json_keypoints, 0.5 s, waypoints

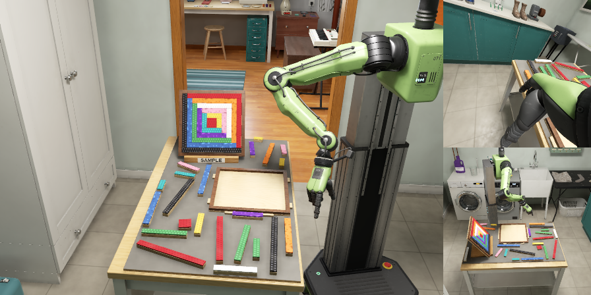R 263 -364 87, 10 24 -97, 64 -76 -12, 72, tips 15 -12 123, 16 105 124, 6 44 74, -10 40 66. Base. Camera 1375 -896 946, -87 14 -47, 15 99 0
{"arm": {"points": [250.6, -392.9, 202.6, 233.2, -329.5, 92.2, 292.2, -399.1, 81.2], "thumb": [15.1, -12.3, 123.0], "index": [15.5, 105.5, 123.8], "middle": [5.9, 43.8, 74.4], "ring": [-10.2, 40.1, 66.5]}, "base": [0.0, 0.0, 0.000]}

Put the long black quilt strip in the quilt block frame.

{"arm": {"points": [256.2, -410.5, 200.0, 250.2, -355.3, 86.6, 294.8, -419.7, 80.1], "thumb": [15.1, -0.3, 124.0], "index": [15.5, 94.5, 124.8], "middle": [5.9, 43.8, 74.3], "ring": [-10.2, 40.0, 66.4]}}
